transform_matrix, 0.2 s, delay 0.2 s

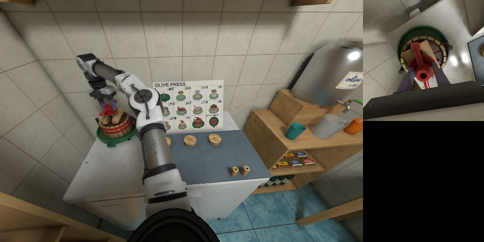R 839 295 182, 0 0 -100, -29 -96 0, 46. Base. Head -8 41. Camera 254 -12 552, 75 -11 -65, -14 -99 0
matrix: 0.956 -0.295 -0.004 0.839 -0.295 -0.956 0.003 0.295 -0.004 -0.002 -1.000 0.182; gripper: 0.046
base: 0.000 0.000 0.000
head: -0.140 0.714

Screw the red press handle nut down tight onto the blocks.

matrix: 0.956 -0.295 -0.002 0.838 -0.295 -0.955 0.011 0.294 -0.005 -0.010 -1.000 0.209; gripper: 0.006
